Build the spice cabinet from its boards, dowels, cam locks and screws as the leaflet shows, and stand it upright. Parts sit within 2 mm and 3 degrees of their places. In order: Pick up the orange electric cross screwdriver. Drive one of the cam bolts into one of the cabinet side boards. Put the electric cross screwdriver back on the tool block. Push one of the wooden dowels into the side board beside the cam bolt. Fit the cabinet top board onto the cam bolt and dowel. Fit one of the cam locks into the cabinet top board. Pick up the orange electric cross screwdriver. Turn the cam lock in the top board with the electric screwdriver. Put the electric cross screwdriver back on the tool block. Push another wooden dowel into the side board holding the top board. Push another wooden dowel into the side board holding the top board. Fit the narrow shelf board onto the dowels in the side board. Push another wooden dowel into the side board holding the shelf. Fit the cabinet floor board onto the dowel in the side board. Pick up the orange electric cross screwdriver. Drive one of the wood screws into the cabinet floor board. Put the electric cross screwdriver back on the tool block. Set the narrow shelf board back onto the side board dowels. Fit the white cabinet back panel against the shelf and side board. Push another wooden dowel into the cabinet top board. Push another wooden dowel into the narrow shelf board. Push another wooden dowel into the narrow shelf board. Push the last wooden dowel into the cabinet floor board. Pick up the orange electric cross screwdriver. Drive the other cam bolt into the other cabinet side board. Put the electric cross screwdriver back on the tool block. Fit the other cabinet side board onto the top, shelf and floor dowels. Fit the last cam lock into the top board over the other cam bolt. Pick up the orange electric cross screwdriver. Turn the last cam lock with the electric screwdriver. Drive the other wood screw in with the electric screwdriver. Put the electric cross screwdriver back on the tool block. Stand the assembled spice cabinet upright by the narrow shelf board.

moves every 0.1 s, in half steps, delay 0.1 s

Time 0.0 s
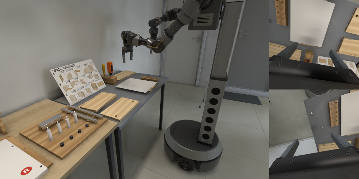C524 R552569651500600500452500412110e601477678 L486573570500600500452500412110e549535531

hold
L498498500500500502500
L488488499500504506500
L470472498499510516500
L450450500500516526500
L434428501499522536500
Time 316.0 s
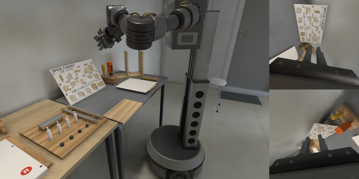C524 R436538606426557466553582523028e536484668 L448531481443557559460418541016e511506386

R500500504 B498500510
R500500506 L498500504500502500500
hold
L498502500500500500500
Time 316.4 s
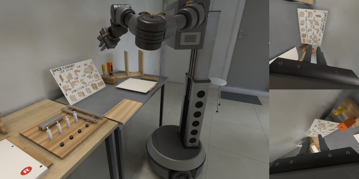C524 R435538600427557463552582525028e532484666 L450531476441557557459418540016e517506383

hold
hold
hold
hold
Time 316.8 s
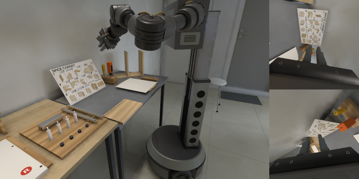C524 R435538601427557463552582525028e532484666 L450531476441557557459418540016e517507383

hold
L504548500480512500540
L510596497462522501540
L512622497452530500540
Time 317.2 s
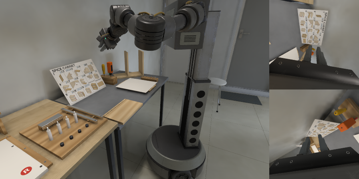C524 R435538601427557463552582525028e532484666 L450534476442560555460420545016e516507384

L510618497454532500540
L512618497454534498540
L514618497456534495540
L514614495457536493526
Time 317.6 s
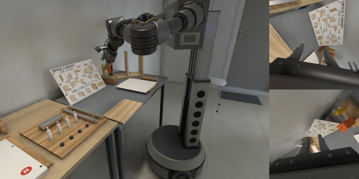C524 R435538601427557463552582525028e532484666 L453559476454577544474440576074e511513390

L514616495459538491500
L514616495461540491500e470520550
L514616497463540489500
L512614495465542489500
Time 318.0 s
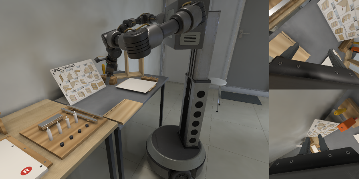C524 R435538601427557463552582525028e532484666 L455584475469590530495467594100e505518400

L514614495467542486500
L514610495469542484500
L514610495471544482500
L514612495473546482500
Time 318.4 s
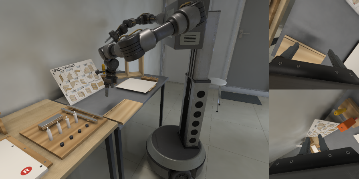C524 R435538601427557463552582525028e532484666 L458607474485598515522489597100e499523414

L514604495477542482500
L508566497485526487500
L502522500494510496500
hold
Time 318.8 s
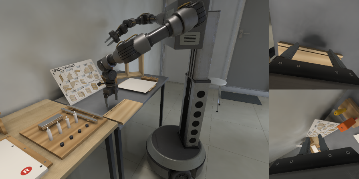C524 R435538601427557463552582525028e532484666 L460628473500600501548499588100e496530432

L502498498
L502504498
L500526498
L504544498
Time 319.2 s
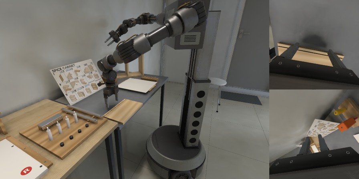C524 R435538600427557463552582525028e532484666 L461628473500600500549500587100e496530432

L519538489
L537520479
L548506472
L552502472
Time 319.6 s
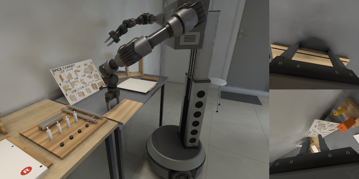C524 R435538601427557463552582525028e532484666 L464635471500600500549500587100e498534431

L529488484500498500500
L504474498
L486454507
L490444507502498502460
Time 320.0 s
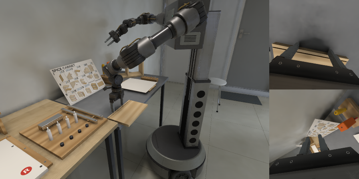C524 R435538600427557463552582525028e532484666 L470632467499600500548500588100e500533423

L506438498515486511460
L527442488530472522460
L546462474540464525460
L562482469544464525500
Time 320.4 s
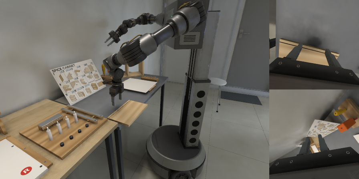C524 R434538601427557463552582525028e532484666 L471621467491599509539495592071e504529411

L566494467546464523500
L568496467548464522500
L566494465550466520500
L566492465552468518500e640496421
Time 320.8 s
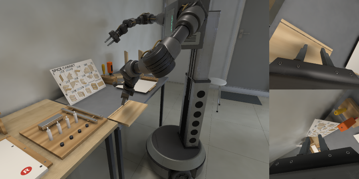C524 R435538600427557463552582525028e532484666 L484618461470589534518470594045e531534384

L567492463555470516500
L567492461555472514500
L567490459557474512500
L565494461557476512500
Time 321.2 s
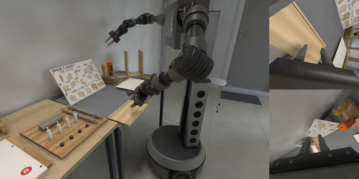C524 R435538600427557463552582525028e532484666 L497616454452568555503438579045e557532370

L558512466559480512500
L546534472559482510500
L531554484561486507500
L515566493561488505500
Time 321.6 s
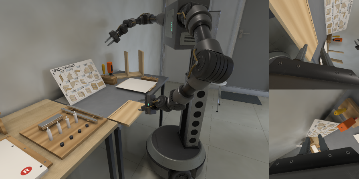C524 R435538601427557463552582525028e532484666 L508617448441543568499414552045e571537371

L508570497559492506500
L508566499555496506500e548632635
L512546499536498503500
L512524497
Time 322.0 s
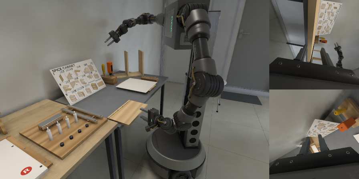C524 R435538600427557463552582525028e532484666 L511631446435505576501400507045e579562391

L502506498502498500500
hold
L500502500500500500485
L491500509500500500500
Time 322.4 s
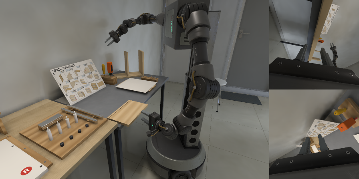C524 R435538601427557463552582525028e532484666 L512634446434500575500400500045e581568398

L475500520
L466500527
L464502527
L466502527500500498500
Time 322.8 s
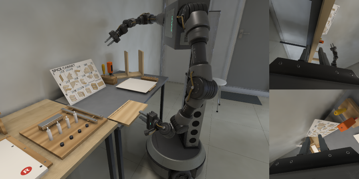C524 R435538601427557463552582525028e532484666 L508634449434500575500400500030e578568399

L466500525
L477500518
hold
hold
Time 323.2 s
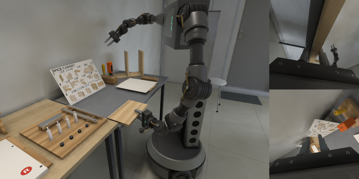C524 R435538601427557463552582525028e532484666 L501634454434500575500400500030e574570401

L502500500500500500470
hold
L500500500
hold
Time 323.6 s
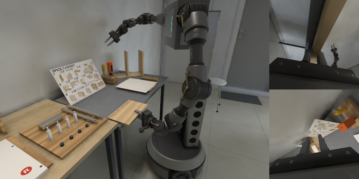C524 R435538600427557463552582525028e532484666 L501634454434500575500400500016e574570401

L500500498
L500482498
L500460498
L500440500
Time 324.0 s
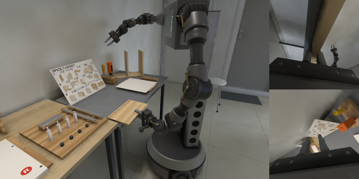C524 R435538601427557463552582525028e532484666 L501632454434501575499400500016e574569400

L502434502
L500452500
L500478500
hold
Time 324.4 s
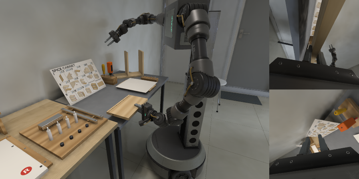C524 R435538601427557463552582525028e532484666 L502622454434502575498400501016e575560389

hold
R525508462496494504517 L481466515502516502500
R549516426493488509500 L462436529502534504500
R559522409491486509500 L450418532500542504500
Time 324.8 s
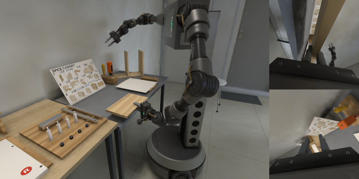C524 R436538598427556462550583525032e532485666 L501620455437501578498400500016e573559388

R557522407491486509500 L452422534500542502500
R561522405489486509500e483526493 L452418534502544502500
R561520409489486511500 L456418531502544502500
R561520409491486511500 L460414525502542502500
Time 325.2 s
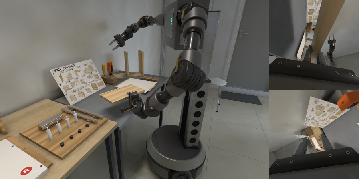C524 R450544576428548450542588524045e530490666 L489602463468501595499400500016e554548381

R563522407491486511500 L465412517502542502500
R559520409489486511500 L482410495502542502500
R559520409489486511500 L502408474502542502500
R561520407489486511500e467576462 L535418459500542502500
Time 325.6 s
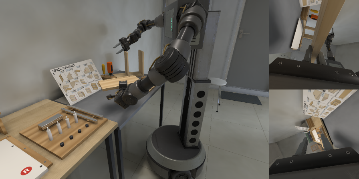C524 R462548557430539440533592521045e525501661 L484585464498501600499400501016e538536380

R565520405491486511500 L563430453502544502500
R563520409491488511500 L580442450502544500500
R561520409489488511500 L584446449502544500500
R561520409489488511500 L585446451502544500500
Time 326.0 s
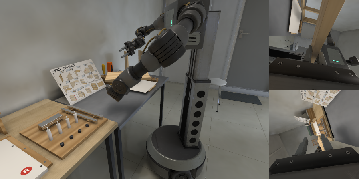C524 R475552538434530431524595518045e518518652 L497572455529501596500400501016e531520376

R561520409489486513500e501608428 L579450454502540500500
R563520409489486513500e506604423 L552466468502526500500
R563520409489488511500e514598419
R561520409491488511500e520590418
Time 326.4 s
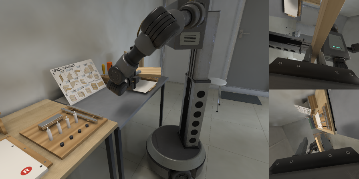C524 R488556519439519423515598512045e518541637 L510564447550501587501400501016e525504376

R561520407489488513500e524582418
R563522409489488513500
R563520411489488511500
R563520411491488511500 L502498502504500500500
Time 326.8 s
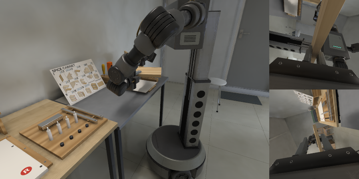C524 R500561500444508417506600505045e523559620 L510564447550501587500400501016e525503376

R560518417491488511500e522544424
R538512447e510524451
R515504481
hold
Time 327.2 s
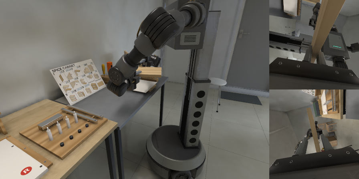C524 R510564485449500414500600500045e527568606 L510564447550500587500400500016e525504376

L500496502
hold
hold
R492500477498500500485
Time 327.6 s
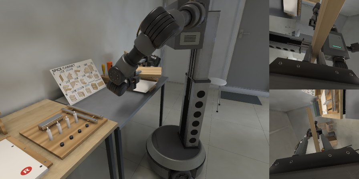C524 R510564486449501414500600500045e527568606 L510564447550500587500400500016e525504376

R485500455
R480500445500498502500
R480500447
R482498447
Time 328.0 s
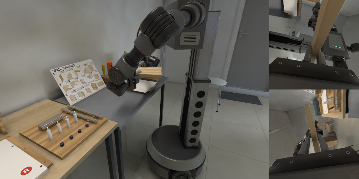C524 R507564477450500413499600500030e525568599 L510564447550500587500400500016e525504376

R484498451498500500500e484496451
R490500469
hold
hold
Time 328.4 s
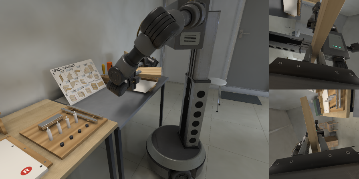C524 R504564468450499413499600499030e522568590 L510564447550500587500400500016e525504376

R502498504500500500470
hold
hold
R500500500
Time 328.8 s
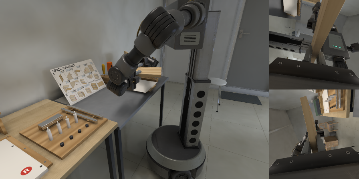C524 R504564469450499413499600499016e522568590 L510564447550501587500400500016e525504376

hold
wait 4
R502500502
hold
hold
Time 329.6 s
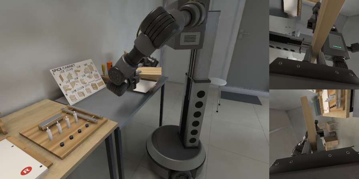C524 R504564469450499413499600499016e522568590 L510564447550501587500400500016e525503376

R500500502 L500496500504500500500
hold
R500500502500500500524
hold
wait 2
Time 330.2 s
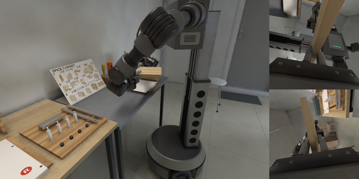C524 R504564469450499413499600499036e522568590 L510564447550500587500400500016e525504376

hold
hold
R511500517
R528500548
R542500571 L502498502
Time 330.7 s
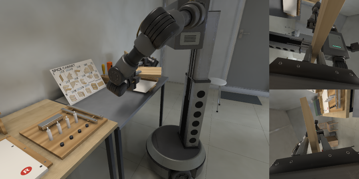C524 R504564470450499413500600499040e523568591 L510564447550500587500400500016e525504376

R546498581
R520486575504500496500e505486570 L498474504496494498500
R471466568509500487500e457452565 L492434505484480499500
R434448561512500479500 L486402505478468500500
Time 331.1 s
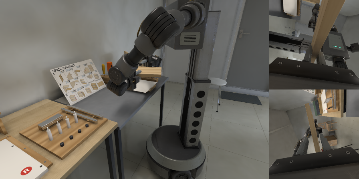C524 R512563486450501413501600501040e528569605 L510562447549501587500400501016e526503375

R424442560516500477500 L486390503476464500500e620448437
R429444566516502477500 L486386505478464498500e613454453
R431448573516502477500 L485384507478462498500
R436460587516504477500 L477390510480462498500
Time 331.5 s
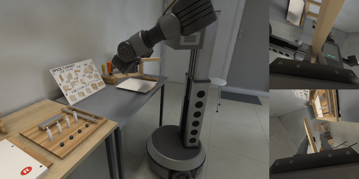C524 R498552498451518414516598511040e510547619 L507542448527518595497402520016e549493363

R447476600516504477500e457302590 L461400517480462500500
R460490607518504475500e493318589 L438426529482462499500
R465498615518504475500e522338585 L413462545482462499500
R471506617518504477500e544368579 L400492554484462499500
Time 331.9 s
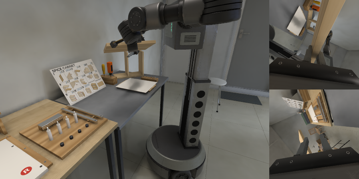C524 R487547518453535419533592521040e502510637 L499523452500534594487407534016e561488359

R473508618518504477500 L392502556484462499500
R473508616518506477500 L392502554484460501500
R475506616518506477500e577442564 L394500554484458501500e407472539
R477508618518506477500 L396500554484458501500e403468547
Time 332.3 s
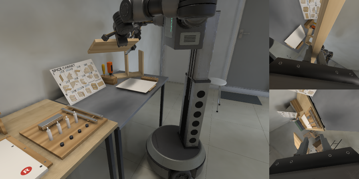C524 R481547542457551426548583529040e513487653 L477522463475547585475412541016e546485364

R475508620518506477500 L394500554486460503500e398468560
R475508620518508477500e561480537 L403520547486460503500e407478563
R473506618520508476500e555490532 L421552536486458505500
R475506616520508478500e544488523 L447558520490466505500
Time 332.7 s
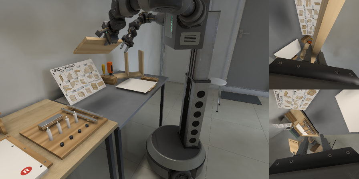C524 R476549566462566435562570536040e529481664 L456524473451555568463417541016e526478375

R477506616518508479500e531482512 L479532508496484502500
R477506616518508479500
R477504616521510480500 L504500498
R477504616521510480500
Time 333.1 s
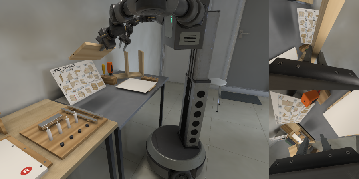C524 R470550591470579447574555539040e537478668 L449531476441557557458418539016e518479381

R475504618521510480500
R473506618521510480500 L498498502498500504500
R475504618521510482500
R477504618521510482500 L502496500
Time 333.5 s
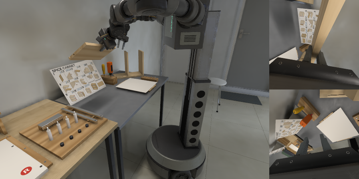C524 R465550616477589461583538539040e537475668 L449532476441557557458418539016e518480381

R477504618523510482500
R477504620523510482500
R479504620523512484500
R500512604523512484500
